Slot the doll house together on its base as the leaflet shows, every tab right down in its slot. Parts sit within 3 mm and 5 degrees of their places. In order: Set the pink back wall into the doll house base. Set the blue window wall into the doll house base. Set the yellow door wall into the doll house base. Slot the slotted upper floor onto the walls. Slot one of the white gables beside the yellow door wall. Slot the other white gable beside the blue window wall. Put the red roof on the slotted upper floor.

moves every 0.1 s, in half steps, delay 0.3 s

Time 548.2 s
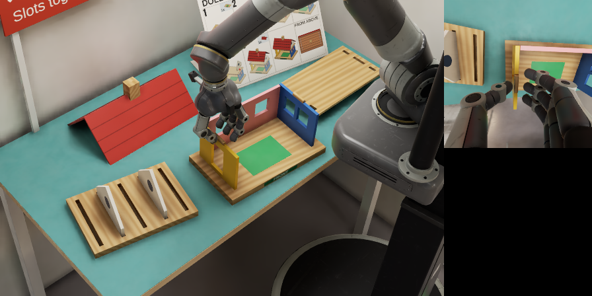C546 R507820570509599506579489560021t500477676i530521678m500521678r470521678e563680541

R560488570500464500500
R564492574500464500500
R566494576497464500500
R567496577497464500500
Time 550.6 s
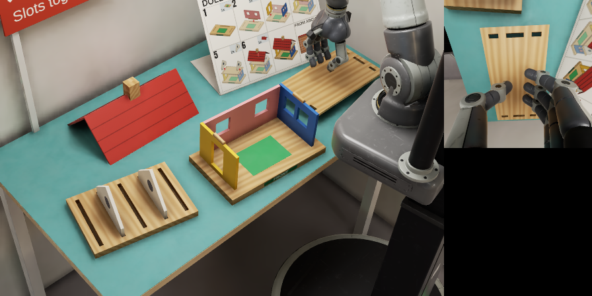C546 R588834661499600500437499578022t500477676i530521678m500522678r470521678e592679608

hold
R500500500
hold
Rt500499500i500501500m500501500r500501500
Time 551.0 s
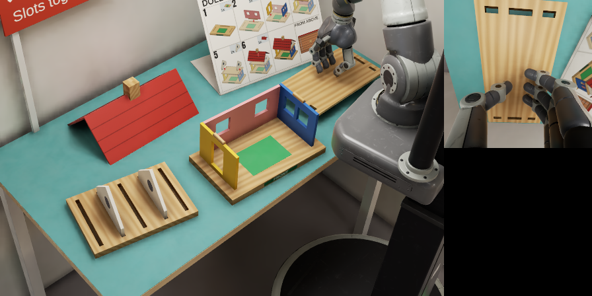C546 R593842666499600501432498573022t500477676i530521678m500522678r470521678e596685618

Rt500485504i500515503m500515503r500515503
Rt500453504i500541504m500541504r500541504
Rt500429495i500566496m500568496r500568496
Rt500420480i500577483m500582480r500582480
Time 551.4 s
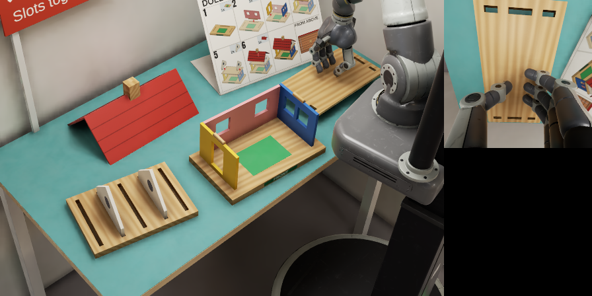C546 R593842666499600501432498573023t500476676i530522678m500522678r470522678e596685618

Rt500443479
Rt500463480i500533485m500535482r500535482
Ri500517489
Rt500494495
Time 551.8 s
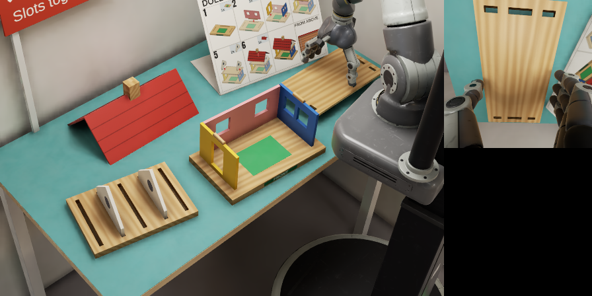C546 R593842666499600501432498573152t500406672i530593674m500597673r470597673e596685618

hold
Rt500497496
R500504500t500504504i500495503m500495502r500495502
R501520499t500503503i500494503m500494503r500494503
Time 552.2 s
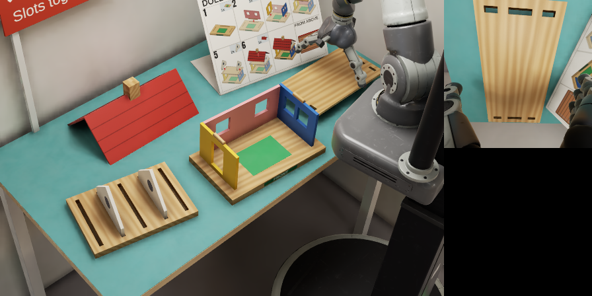C546 R593842666499600501432498573152t500383659i530617661m500618661r470618660e596685618

R501540499i500494503
R500550500t500504504i500495503m500495503r500495503
R500548500t500502502i500500501m500499501r500499501
R500536500t500510506i500496503m500495503r500495503
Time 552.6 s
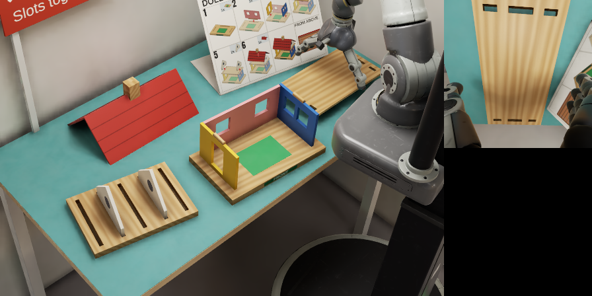C546 R593845665499600501432498573152t500385660i530613663m500614663r470614663e596687620

R501524499501498499500t500507506i500493506m500494505r500494505
R500512500t500512508i500485510m500488508r500487509
R500502500500500500500t500509507i500487509m500487509r500488509
Rt500513508i500486508m500487508r500487508
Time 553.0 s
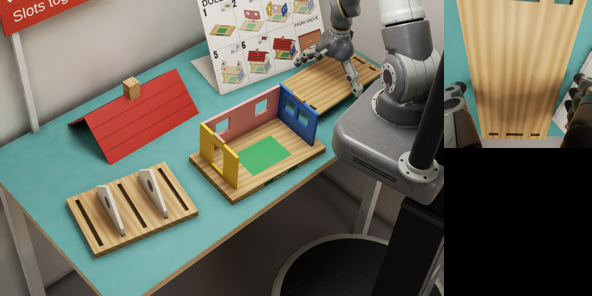C546 R593854666499600501432498573152t500390664i530610665m500610665r470610665e595693627

R500500500t500510507i500488506m500489507r500488507
Rt500498499i500499500m500489504r500488504
Rt500508504i500496502m500498501r500497501
Rt500521508i500492503m500494502r500494502
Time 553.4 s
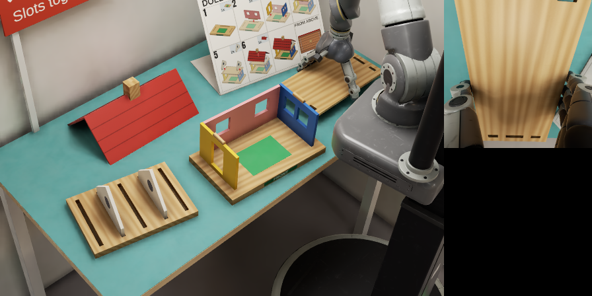C546 R593855666499600501432499573152t500399671i530597675m500597674r470597674e595694628

R501500499t500533512i500486505m500491503r500491504
R500492500m500488504r500488504
R499482501i500484506m500487505r500486505
R500470500i500483507m500486506r500485506
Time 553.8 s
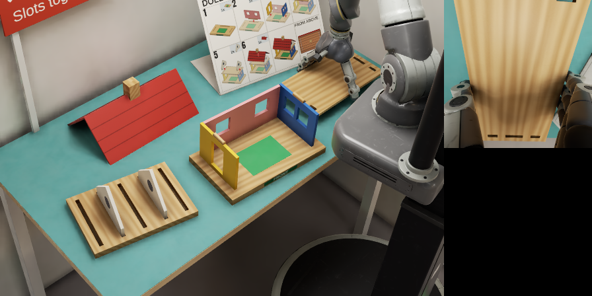C546 R593855666499600501432499573152t500400672i530596675m500595675r470595675e595694628

R501462499
R501462499
R500466500
R500480500
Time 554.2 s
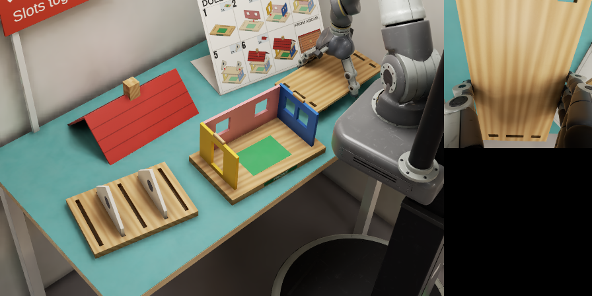C546 R593851666499600501432498573152t500402673i530596675m500596675r470596675e595692625

hold
hold
R493474493
R483444483
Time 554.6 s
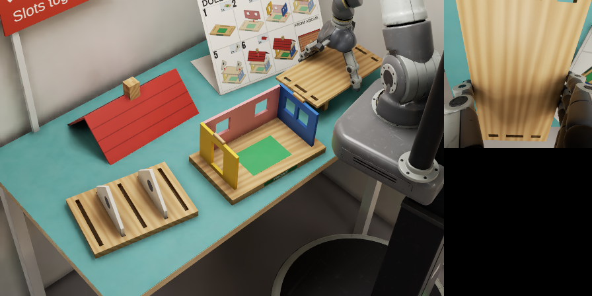C546 R593845665499600501432498573152t500402673i530596675m500596675r470596675e596687621

R476420473e487450428
R469410463
R461408456
R456412448500502500500
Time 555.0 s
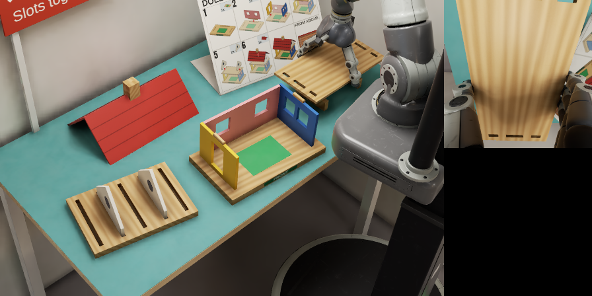C546 R591837663499600501432498573152t500402673i530596675m500596675r470596675e595683616

R447424440
R442440431497502500500
R434460424
R432476418497504500500
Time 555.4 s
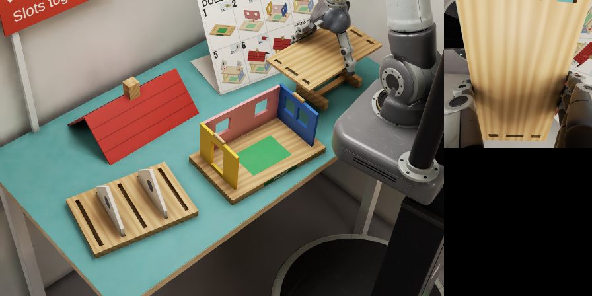C546 R582818653498600502432497574152t500402673i530596675m500596675r470596675e595671595

R430490414
R429500413499502499500
R429506416499502499500t500526509i500482506m500486505
R430506414499504501500
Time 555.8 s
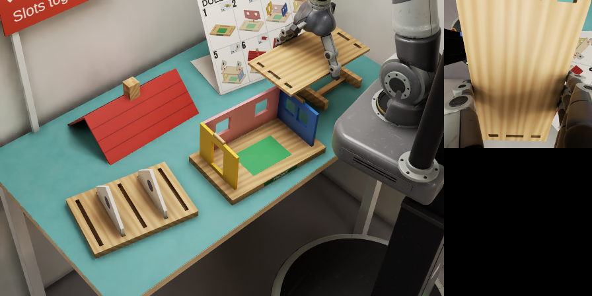C546 R568810635499600501434498575152t500402673i530596675m500596675r470596675e599666579

R431504413
R433504414499502501500
R433506414
R436510417499502501500
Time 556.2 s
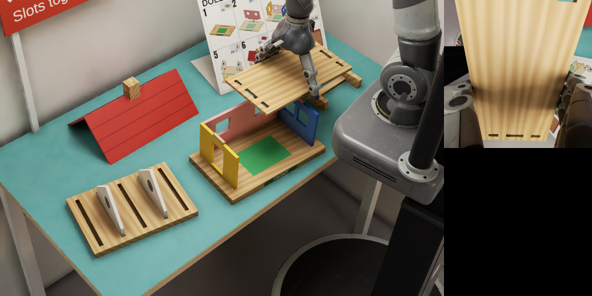C546 R553812616499600501436498577152t500402672i530595675m500595675r470595675e597665573

R449522427499502501500
R461532442499502501500
R476534468
R489530486
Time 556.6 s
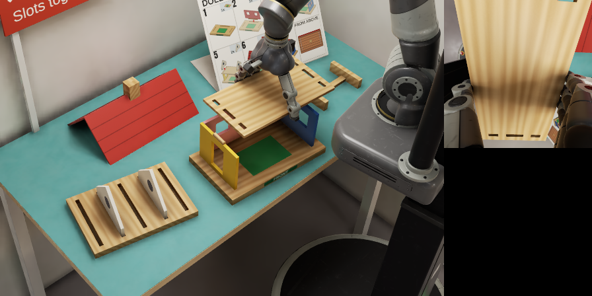C546 R539814597499600502438498578152t500402672i530595675m500595675r470595675e592665569

R499520496
R501512499
hold
hold
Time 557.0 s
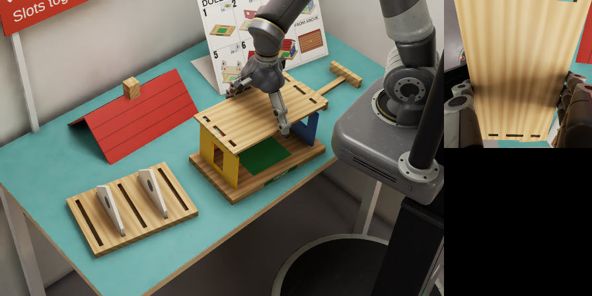C546 R534822591499600501438499579152t500402672i530595675m500595675r470595675e583668569

hold
hold
R500500503
R500504503500500497500
R501506501
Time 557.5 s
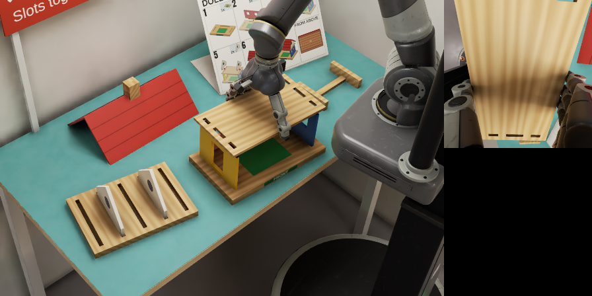C546 R534823591499600501438498579152t500402672i530595675m500595675r470595675e582669570

R500508500
R500508500
R500508500
R500510500
